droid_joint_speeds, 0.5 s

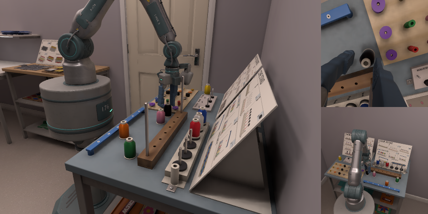R joints -4 34 118 0 27 45, 502 37 61, 0 0 -100, 65 76 0, 49. Torso joints 236. Base. Camera 716 -834 395, -27 89 -37, 95 30 1

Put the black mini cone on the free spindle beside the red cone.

[0.01, 0.10, 0.01, 0.00, -0.10, -0.01, 0.45, 0.000, 0.000, 0.000, 0.000]
